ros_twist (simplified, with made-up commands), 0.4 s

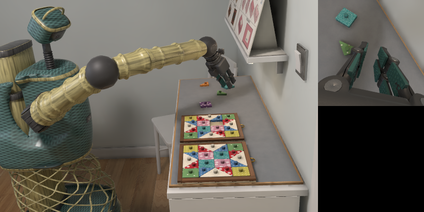R 895 7 91, 35 45 -82, 78 -63 -1, 25. Base. Camera 905 -1588 629, -19 91 -37, 98 17 -9

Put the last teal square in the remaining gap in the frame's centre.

twist: {linear: {x: 0.009, y: 0.233, z: -0.005}, angular: {x: -0.26, y: 0.23, z: -0.35}}
gripper: {position: 0.025}
cmd_vel: {linear: {x: 0.000, y: 0.000}, angular: {z: 0.000}}
